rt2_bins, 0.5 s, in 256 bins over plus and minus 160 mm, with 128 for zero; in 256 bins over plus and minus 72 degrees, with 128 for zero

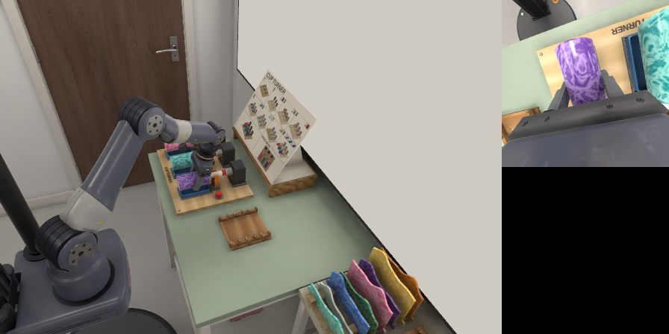R 459 302 65, -35 1 -94, 0 100 1, 58. Base. Camera 255 -669 977, 31 70 -65, 93 -37 5

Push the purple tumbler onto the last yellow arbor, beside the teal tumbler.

0 129 128 128 128 128 128 57 128 128 128
